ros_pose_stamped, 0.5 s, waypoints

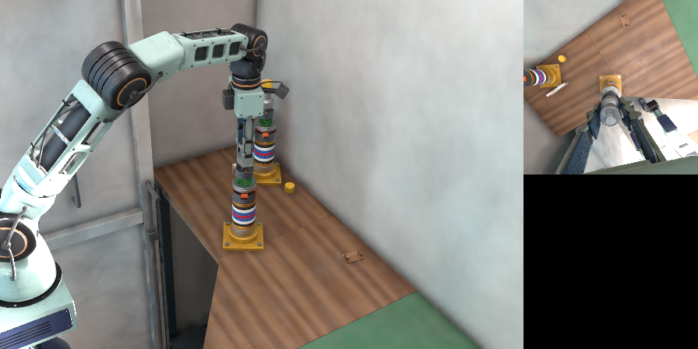R 578 59 264, 0 0 -100, -30 -95 0, 39. Base. Camera -78 -1026 1092, 45 69 -57, 85 -52 4
pose: {position: {x: 0.5781, y: 0.0587, z: 0.2639}, orientation: {x: 0.988, y: -0.152, z: 0.002, w: 0.001}}
gripper: {position: 0.0386}
base: {forward: 0.0000, left: 0.0000, turn_left: 0.000}

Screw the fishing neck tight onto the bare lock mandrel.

pose: {position: {x: 0.5781, y: 0.0587, z: 0.2637}, orientation: {x: 0.769, y: -0.639, z: 0.001, w: 0.002}}
gripper: {position: 0.0318}
base: {forward: 0.0001, left: 0.0000, turn_left: 0.000}
